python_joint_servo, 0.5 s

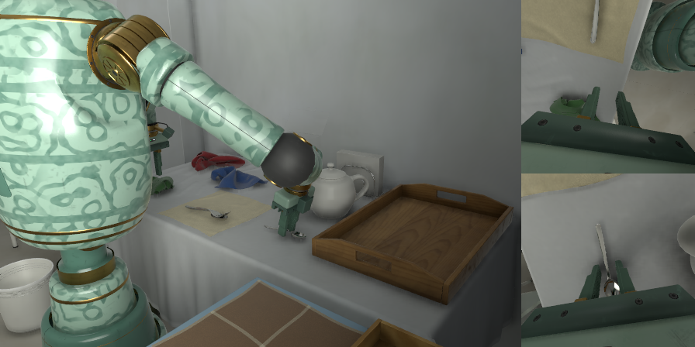R joints 37 50 -56 95 90 -82 -34, 420 -258 16, 0 26 -96, 100 2 0, 27. L joints 52 49 -75 132 93 -114 26, 313 181 113, 1 0 -100, -100 0 -1, 30. Torso joints 346. Base. Camera -334 -904 495, 68 66 -31, 68 -73 -5
right.servo_j([0.642, 0.869, -0.970, 1.658, 1.576, -1.428, -0.587])
right.gripper.move(0.027)
left.servo_j([0.905, 0.852, -1.316, 2.296, 1.618, -1.992, 0.446])
left.gripper.move(0.030)
torso.move(0.346)
base.move(0.000, 0.000, 0.000)

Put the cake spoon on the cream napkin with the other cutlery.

right.servo_j([0.640, 0.871, -0.970, 1.662, 1.571, -1.424, -0.586])
right.gripper.move(0.015)
base.move(0.000, 0.000, 0.001)
